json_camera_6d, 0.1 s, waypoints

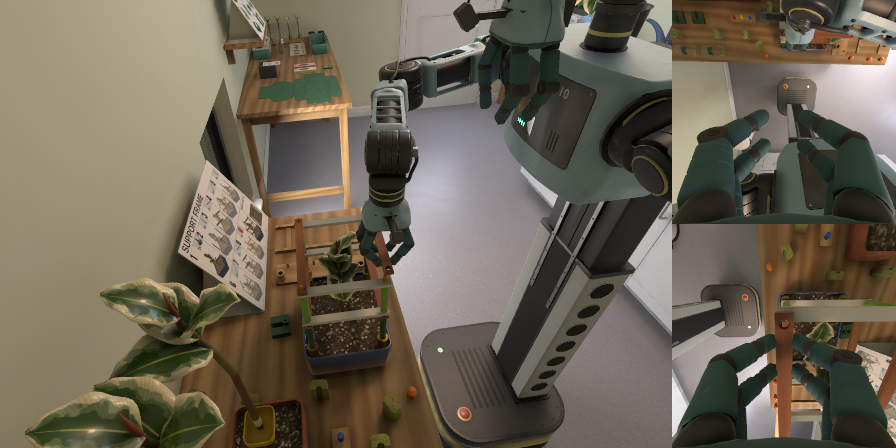R 93 57 701, 6 76 65, -99 12 -5, 12, tips 19 -13 130, 19 14 130, -19 14 130, -19 -14 130. L 234 -164 494, 6 76 65, -12 -64 76, 30, tips 19 23 131, 19 -23 131, -19 -23 131, -19 23 131. Base. Camera 834, -6 -76 -65
{"right": {"position": [0.093, 0.057, 0.701], "rotation": [0.113, 0.639, -0.760, -0.992, 0.116, -0.050], "gripper": 0.012, "thumb": [0.019, -0.013, 0.130], "index": [0.019, 0.014, 0.130], "middle": [-0.019, 0.014, 0.130], "ring": [-0.019, -0.014, 0.130]}, "left": {"position": [0.234, -0.164, 0.494], "rotation": [-0.991, 0.125, -0.055, -0.123, -0.640, 0.758], "gripper": 0.030, "thumb": [0.019, 0.023, 0.131], "index": [0.019, -0.023, 0.131], "middle": [-0.019, -0.023, 0.131], "ring": [-0.019, 0.023, 0.131]}, "base": [0.000, 0.000, 0.000]}

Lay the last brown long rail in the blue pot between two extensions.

{"right": {"position": [0.090, 0.061, 0.703], "rotation": [0.106, 0.643, -0.759, -0.993, 0.109, -0.046], "gripper": 0.000, "thumb": [0.019, 0.005, 0.122], "index": [0.019, -0.015, 0.113], "middle": [-0.019, -0.014, 0.115], "ring": [-0.019, 0.014, 0.114]}, "left": {"position": [0.234, -0.164, 0.494], "rotation": [-0.991, 0.124, -0.056, -0.123, -0.639, 0.759], "gripper": 0.029, "thumb": [0.019, 0.023, 0.130], "index": [0.019, -0.023, 0.132], "middle": [-0.019, -0.023, 0.132], "ring": [-0.019, 0.023, 0.131]}, "base": [0.000, 0.000, 0.000]}
